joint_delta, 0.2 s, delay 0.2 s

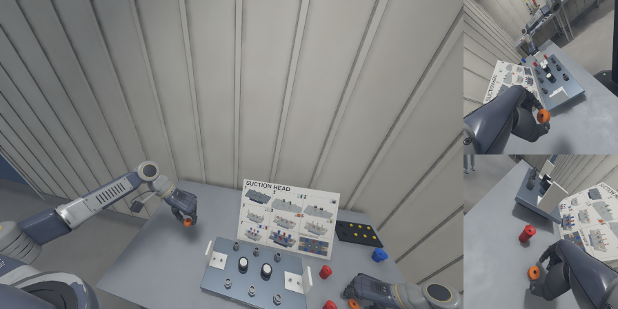R joints 84 41 -79 70 78 -80 -91, 402 -357 39, 0 0 -100, 35 94 0, 28, tips 15 17 124, 15 77 125, 6 43 75, -10 40 67, -21 39 60. L joints 73 79 -90 91 114 -77 -72, 422 272 243, 0 0 -100, -8 100 0, 13, tips 15 -28 124, 15 -66 125, 6 -45 63, -10 -43 56, -22 -42 51. Torso joints 733. Base. Camera 120 22 766, 82 21 -54, 25 -97 0

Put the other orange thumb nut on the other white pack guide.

R483486503457495522468482t500511500i500489500m500499500r500501500l501499500 L444489493500499473451487t502483495i502517495m500500500r500501500l501501500 B500500500
